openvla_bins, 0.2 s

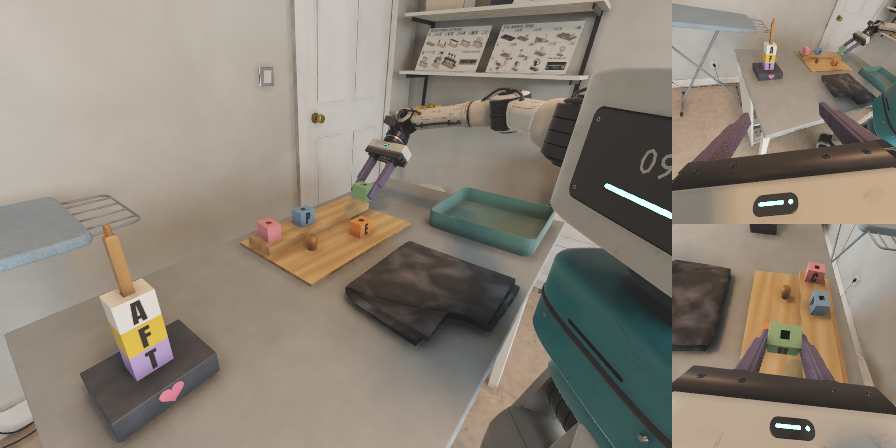R 80 -94 958, -53 84 -12, -68 -33 65, 53. L -21 211 28, -28 8 96, 82 -50 28, 128. Base. Camera 1254, 2 -90 -44

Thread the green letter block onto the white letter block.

102 117 104 127 136 132 78 128 128 128 128 128 128 255 128 128 128
